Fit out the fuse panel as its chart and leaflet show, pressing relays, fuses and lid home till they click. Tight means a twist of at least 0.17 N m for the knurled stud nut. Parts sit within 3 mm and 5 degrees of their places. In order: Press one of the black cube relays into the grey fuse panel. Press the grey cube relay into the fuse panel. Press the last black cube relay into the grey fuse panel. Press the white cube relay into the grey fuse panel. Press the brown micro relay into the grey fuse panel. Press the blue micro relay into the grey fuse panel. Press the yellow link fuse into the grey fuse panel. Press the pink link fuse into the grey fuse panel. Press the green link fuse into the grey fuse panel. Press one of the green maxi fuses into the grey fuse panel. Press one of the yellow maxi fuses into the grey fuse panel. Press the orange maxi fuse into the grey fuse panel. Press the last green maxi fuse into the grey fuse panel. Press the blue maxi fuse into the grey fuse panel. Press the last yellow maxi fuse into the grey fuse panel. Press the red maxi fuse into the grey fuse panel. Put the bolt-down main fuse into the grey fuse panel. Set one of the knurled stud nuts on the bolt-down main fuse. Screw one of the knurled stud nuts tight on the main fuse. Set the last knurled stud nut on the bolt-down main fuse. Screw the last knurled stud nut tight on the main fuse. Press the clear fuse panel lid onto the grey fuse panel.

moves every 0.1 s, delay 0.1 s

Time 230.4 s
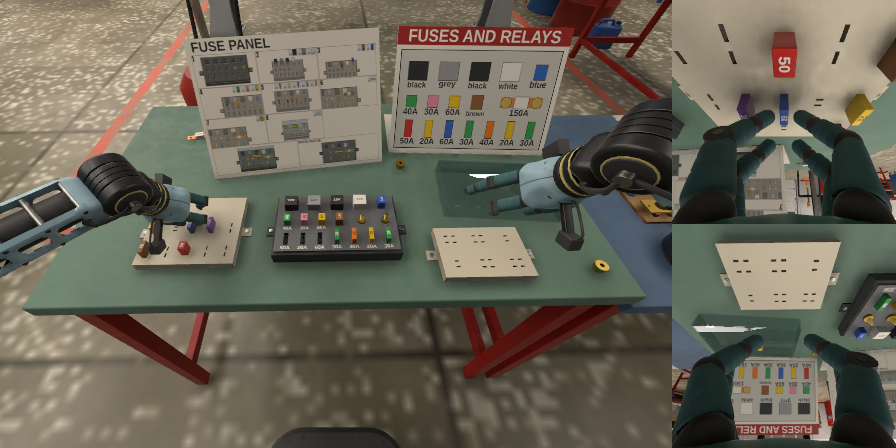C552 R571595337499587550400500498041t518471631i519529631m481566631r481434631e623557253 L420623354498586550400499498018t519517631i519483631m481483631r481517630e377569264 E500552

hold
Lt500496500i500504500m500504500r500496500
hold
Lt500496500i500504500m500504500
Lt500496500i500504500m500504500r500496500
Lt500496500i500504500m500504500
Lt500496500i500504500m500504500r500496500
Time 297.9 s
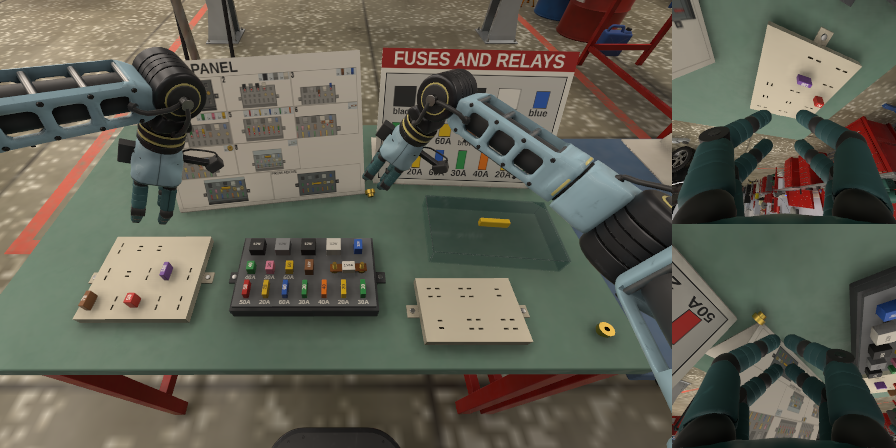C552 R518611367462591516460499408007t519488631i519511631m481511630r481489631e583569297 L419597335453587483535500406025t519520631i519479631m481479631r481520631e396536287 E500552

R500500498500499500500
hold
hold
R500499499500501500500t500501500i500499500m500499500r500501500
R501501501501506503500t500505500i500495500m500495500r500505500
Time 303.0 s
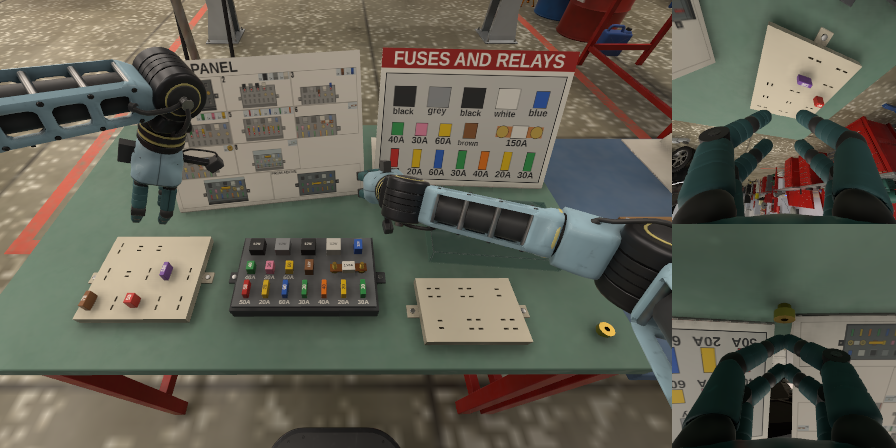C552 R519622377489559580401500486000t519496629i519505630m481505629r481496630e588575292 L419597335453587483535500406025t519520631i519479631m481479631r481520631e396536287 E500552

Rt500507496i500486492m500486492r500514492
Rt500501499i500496497m500496497r500504497
Rt500498500i500501499m500501499r500499499
Rt500498500
R501499500498497500500t500493501i500506501m500506501r500494501
R500499500496495499500t500484502i500516502m500516502r500484502
R501499501495493499500t500480502i500521502m500521502r500479502
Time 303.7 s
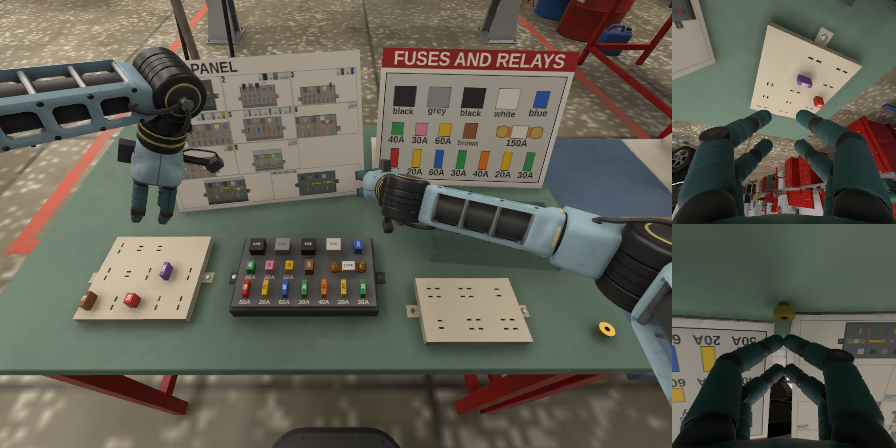C552 R519622377488559580401500485003t519489630i519509630m481509630r481491630e589575292 L419597335453587483535500406025t519520631i519479631m481479631r481520631e396536287 E500552

R500499500494492499500i500517501
R500500500494492499500t500493500r500490500
R500499501494491499500i500503499m500503499r500497499
R500499501494491499500
R500499501494491498500t500501500m500499500
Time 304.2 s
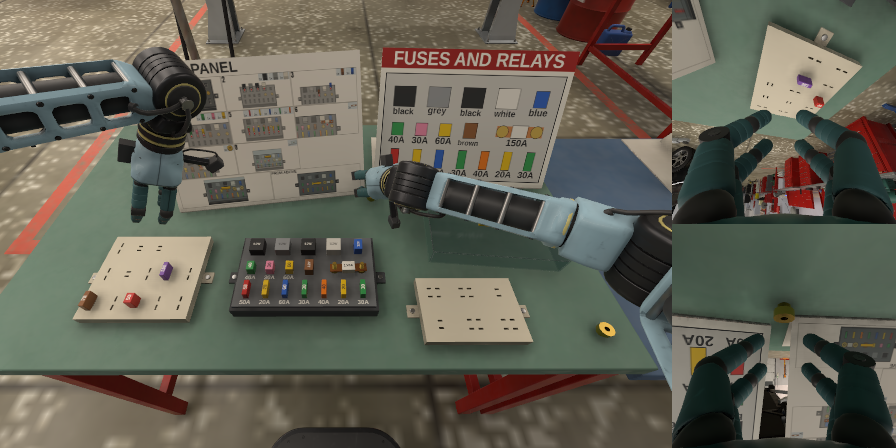C552 R518622378481566573403501474039t519472631i519528631m481528631r481472631e590572293 L419597335453587483535500406025t519520631i519479631m481479631r481520631e396536287 E500552

R500499501494492498500i500499500
R500499500494492498500r500501500
R500499500494492498500m500499500
R499499500494492498500
R499499500494492498500t500501500i500499500m500499500
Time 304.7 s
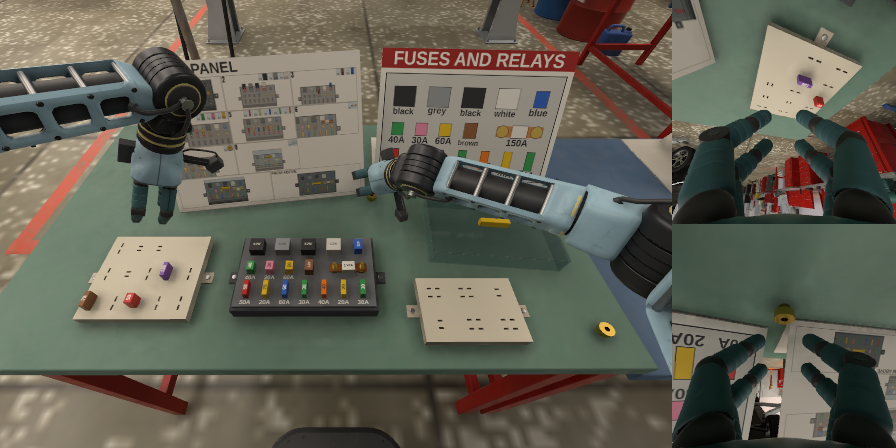C552 R518622378475572565407501463037t519473631i519527631m481527631r481473631e589569294 L419597335453587483535500406025t519520631i519479631m481479631r481520631e396536287 E500552

R499499501494491497500
R499499501494491497500
R499500500495491497500
R500500500495492497500
R500499500495492497500e493493505
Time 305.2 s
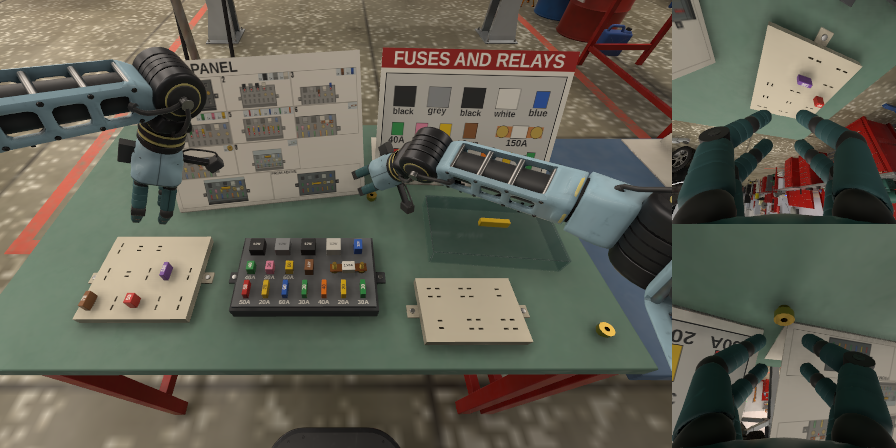C552 R517623379471578555412501452036t519474631i519526631m481526631r481473631e588566295 L419597335453587483535500406025t519520631i519479631m481479631r481520631e396536287 E500552

R500499500495492497500
R499499500494492497500
R498500500495492497500
R499499500495492496500
R499500500495492496500
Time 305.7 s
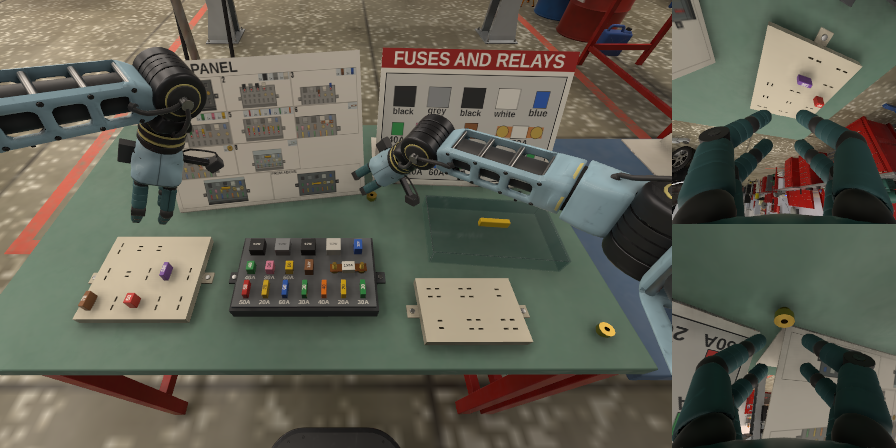C552 R517623379468584545418500442036t519474631i519526631m481526631r481473631e585564297 L419597335453587483535500406025t519520631i519479631m481479631r481520631e396536287 E500552

R499499500495492496500
hold
hold
hold
R500499498500499500500
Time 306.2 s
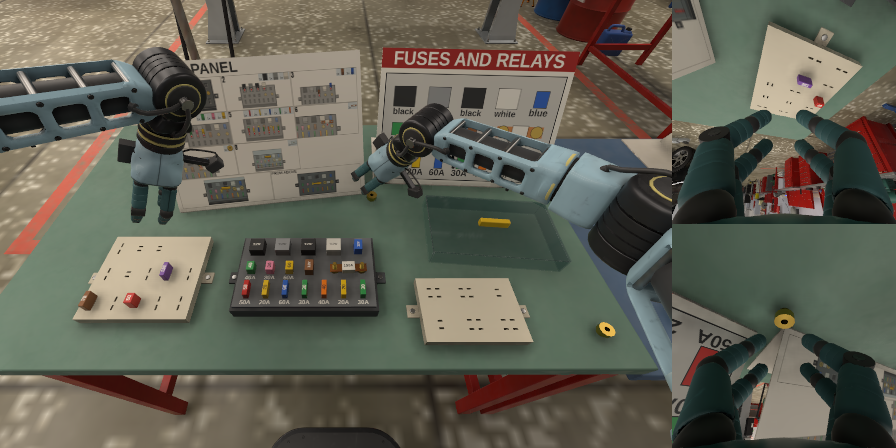C552 R517623379468587539423500436036t519474631i519526631m481526631r481473631e582564298 L419597335453587483535500406025t519520631i519479631m481479631r481520631e396536287 E500552

hold
hold
hold
R501508499
R501516499
R501522499
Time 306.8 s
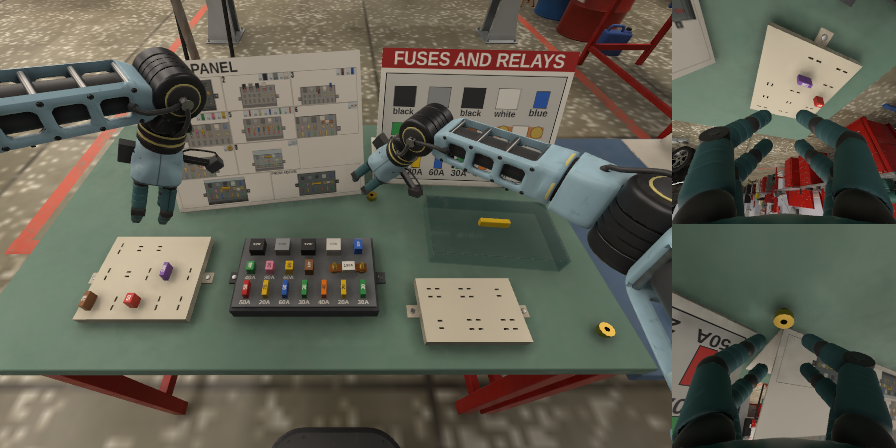C552 R516624379468587539423500436036t519474631i519526631m481526631r481473631e582565298 L419597335453587483535500406025t519520631i519479631m481479631r481520631e396536287 E500552

R501521499
R501515499
hold
hold
hold
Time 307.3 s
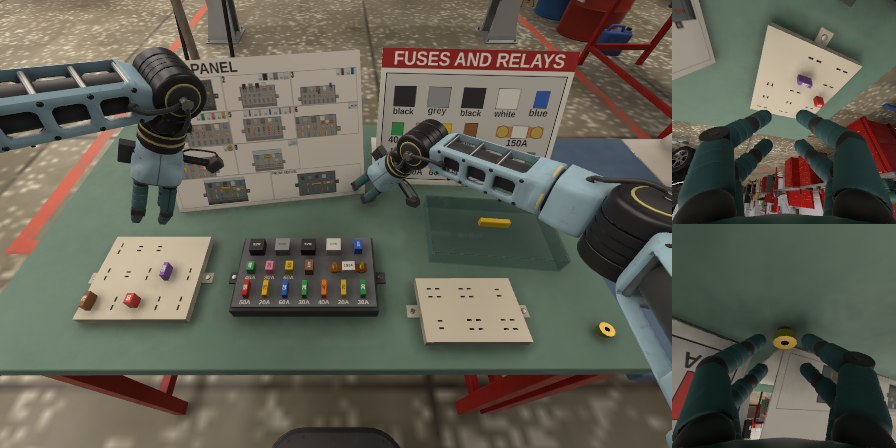C552 R517631379468587538423500436036t519474631i519526631m481526631r481473631e581568298 L419597335453587483535500406025t519520631i519479631m481479631r481520631e396536287 E500552

hold
Rt500513500i500488500m500488500r500511500
hold
Rt500506499i500489500m500489500r500511500
Rt500501499i500500499r500505500
Rt500503499i500497499m500499500
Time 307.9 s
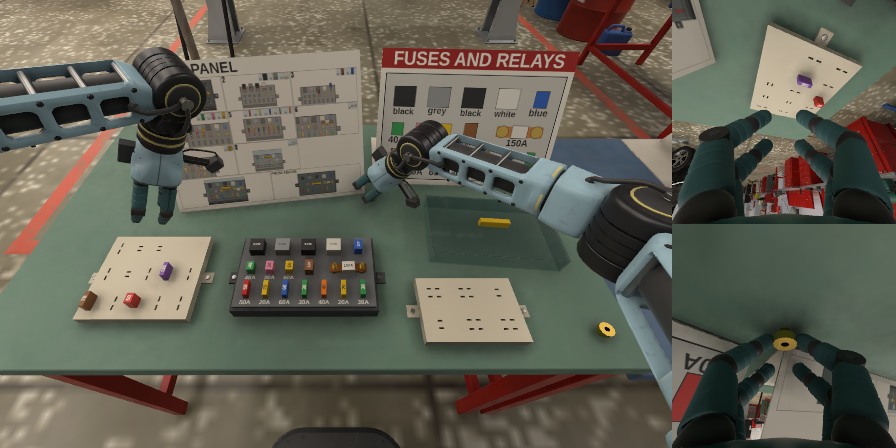C552 R517631379468587539423500436021t519482632i519519632m481515631r481484631e581568298 L419597335453587483535500406025t519520631i519479631m481479631r481520631e396536287 E500552

Rt500515495i500481493m500484493r500514494
Rt500525489i500465482m500470482r500529483
Rt500531482i500455470m500462472r500537473
R500493498t500527485i500458472m500473480r500528480
R500481498t500525487i500459475m500476483r500525483
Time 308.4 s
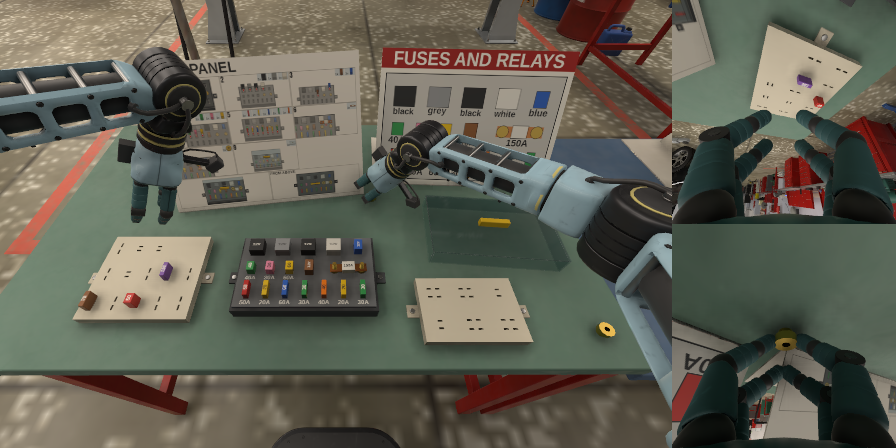C552 R517631379468587539423500436016t519486630i519519632m481504627r481494627e581567298 L419597335453587483535500406025t519520631i519479631m481479631r481520631e396536287 E500552

R500465499t500524488i500460476r500525484
R500449499m500477484r500524484
R497442492500497500500
R492442479499491500500
R485455462499484500500
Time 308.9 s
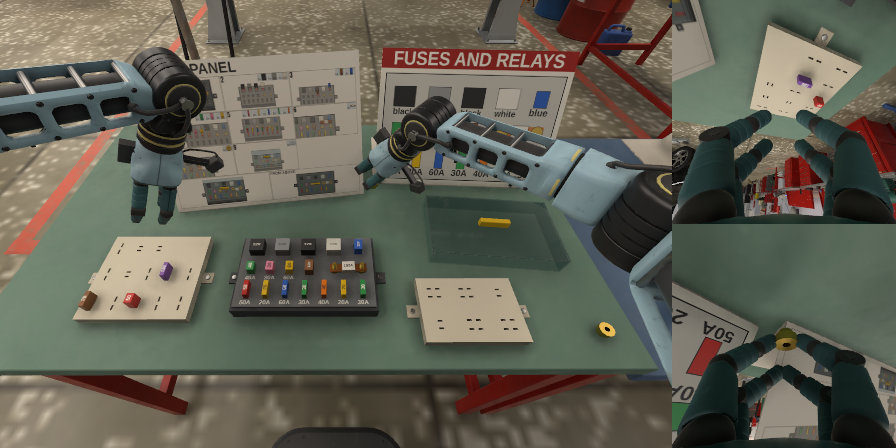C552 R516615378468586539424501435016t519486630i519519632m481504627r481494627e584560298 L419597335453587483535500406025t519520631i519479631m481479631r481520631e396536287 E500552

R479473447499476500500e518491492
R474491437499471500500t500523489i500461477m500477485r500524485e519497490
R472501431499468501500
R471506429499468501500
R471507428499467500500
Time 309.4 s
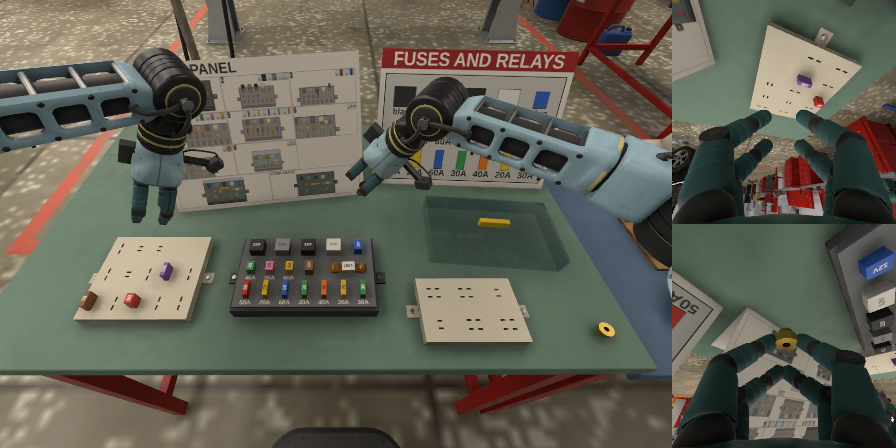C552 R507607357457587526449500414016t519486630i519519632m481504627r481494627e592558294 L419597335453587482535500406025t519520631i519479631m481479631r481520631e396536287 E500552

R471507429499467500500t500522489i500462477m500478485r500522485
R472507430498468500500i500463479m500479486r500522486
R475508437498471500500t500522490
R480509448499477500500t500521490
R486508462499472500500
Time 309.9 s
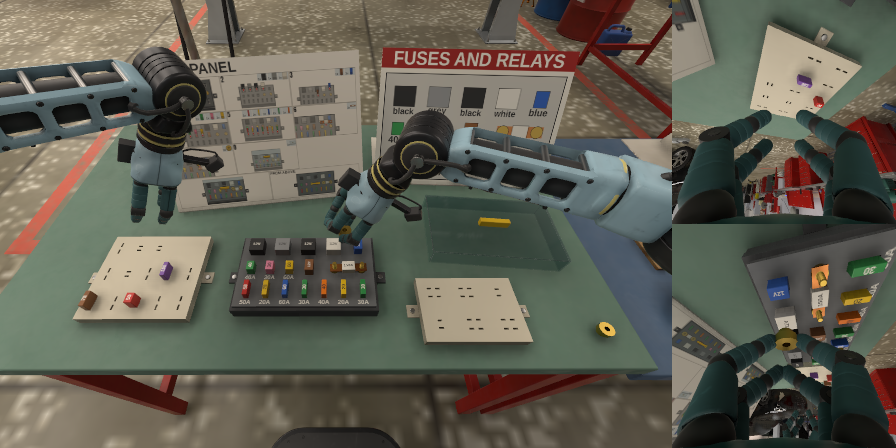C552 R496610330451587506489500401016t519486630i519519632m481504627r481494627e592561294 L419597335453587483535500406025t519520631i519479631m481479631r481520631e396536287 E500552

R492507476499459500500
R497504487499445500500m500480487r500521487
R500502492499436500500
R501501493500432500500
R502500493500431500500
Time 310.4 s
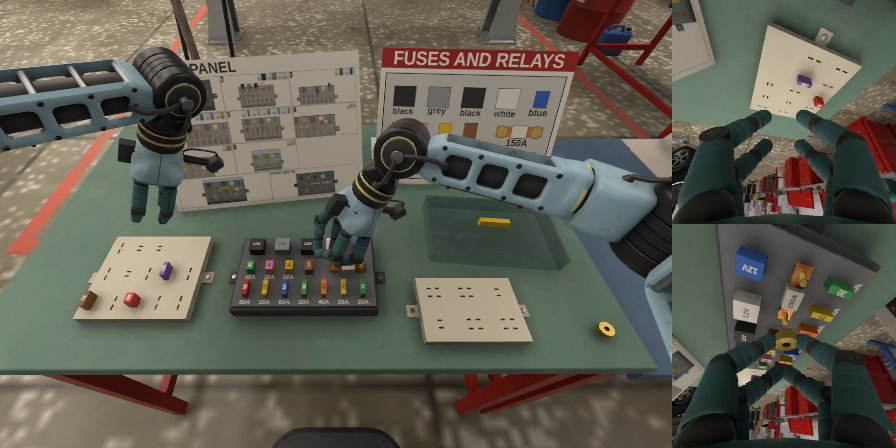C552 R494612322458587474550499413016t519486630i519519632m481504627r481494627e582564298 L419597335453587483535500406025t519520631i519479631m481479631r481520631e396536287 E500552

R503500494500430500500
R504500495500430500500
R505500496500430500500
R506500497500430500500e443480507
R506500498501430499500e446469504
